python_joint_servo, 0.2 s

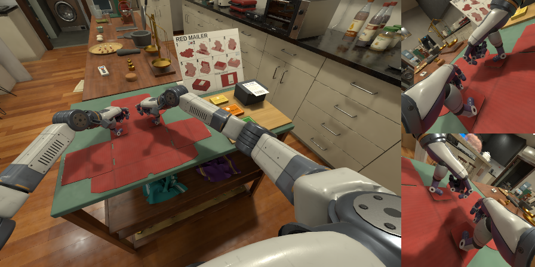R joints 59 18 -52 63 65 -45 -10, 736 -38 795, 17 26 -95, 75 59 30, 30, tips 15 16 107, 16 78 107, 6 43 74, -10 40 66, -21 39 60. L joints 61 23 -57 64 71 -42 -9, 735 59 795, 16 -26 -95, -76 58 -29, 30, tips 15 -16 107, 16 -78 107, 6 -43 74, -10 -40 66, -21 -39 60. Torso joints 575. Base. Camera 122 -33 1288, 63 -28 -72, -40 -91 0
right.servo_j([1.025, 0.318, -0.899, 1.101, 1.136, -0.784, -0.180])
right.gripper.move(0.030)
right.move_thumb(0.015, 0.016, 0.107)
right.move_index(0.016, 0.078, 0.107)
right.move_middle(0.006, 0.043, 0.074)
right.move_ring(-0.010, 0.040, 0.066)
right.move_little(-0.021, 0.039, 0.060)
left.servo_j([1.066, 0.394, -1.002, 1.123, 1.234, -0.739, -0.163])
left.gripper.move(0.030)
left.move_thumb(0.015, -0.016, 0.107)
left.move_index(0.016, -0.078, 0.107)
left.move_middle(0.006, -0.043, 0.074)
left.move_ring(-0.010, -0.040, 0.066)
left.move_little(-0.021, -0.039, 0.060)
torso.move(0.575)
base.move(0.000, 0.000, 0.000)

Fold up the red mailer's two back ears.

right.servo_j([1.038, 0.323, -0.898, 1.100, 1.158, -0.804, -0.209])
right.move_thumb(0.015, 0.015, 0.107)
right.move_middle(0.006, 0.043, 0.075)
right.move_ring(-0.010, 0.040, 0.067)
left.servo_j([1.081, 0.402, -1.007, 1.122, 1.263, -0.752, -0.193])
left.gripper.move(0.029)
left.move_thumb(0.015, -0.016, 0.106)
left.move_ring(-0.010, -0.040, 0.065)
torso.move(0.576)
